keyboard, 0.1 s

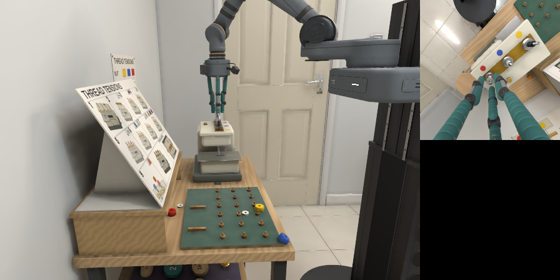R 28 177 1108, -1 100 0, 1 0 -100, 28. Base. Camera 413, -1 26 96, 100 2 0

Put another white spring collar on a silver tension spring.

> d3 r8 s13
